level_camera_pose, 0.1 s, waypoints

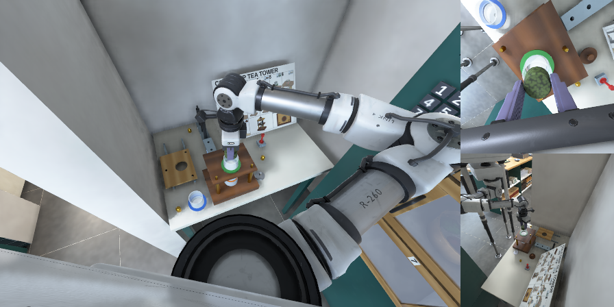R 0 475 359, 0 100 1, -1 -1 100, 39. Base. Head 9 54. Camera 1448, 0 81 59, 100 0 0
R500619340500600501499499600039 B500500500 E500500

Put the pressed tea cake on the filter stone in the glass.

R500621339501600500499500600039 E497498
